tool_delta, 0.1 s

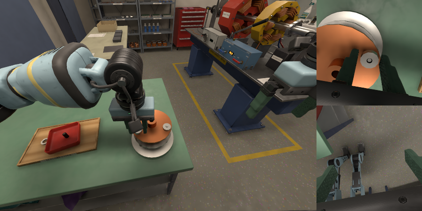R 292 219 197, 0 100 -1, 100 0 3, 110. L -66 327 220, 0 100 0, -100 0 -3, 35. Base. Camera 450, 0 70 71, 100 0 0

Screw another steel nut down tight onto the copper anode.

L500501500500500445500 B500500500
